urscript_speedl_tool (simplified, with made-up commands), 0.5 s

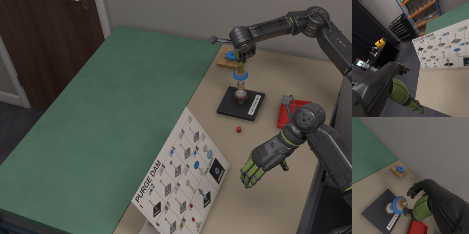R 124 1235 1509, 0 100 -2, 22 2 98, 33, tips 15 23 125, 24 71 125, 6 71 125, -10 40 66, -22 39 60. L 131 1095 861, 0 100 0, 98 0 21, 96, tips 15 12 123, 21 -106 124, 4 -106 125, -13 -107 122, -28 -104 102. Base. Camera 1459, -7 70 71, 99 10 0

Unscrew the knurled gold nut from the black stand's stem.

right: speedl(in_tool([0.002, -0.002, 0.054, 0.00, 0.00, 0.00]), a=5)
right: rq_move(166)
right: set_thumb([0.000, 0.000, 0.000])
right: set_index([0.000, 0.000, 0.000])
right: set_middle([0.000, 0.000, 0.000])
right: set_ring([0.000, 0.000, 0.000])
right: set_little([0.000, 0.000, 0.000])
left: speedl(in_tool([-0.001, 0.000, 0.000, 0.00, 0.00, 0.00]), a=5)
left: rq_move(0)
left: set_thumb([0.000, 0.000, 0.000])
left: set_index([0.000, 0.000, 0.000])
left: set_middle([0.000, 0.000, 0.000])
left: set_ring([0.000, 0.000, 0.000])
left: set_little([0.000, 0.000, 0.000])
set_base([0.000, 0.000, 0.000])
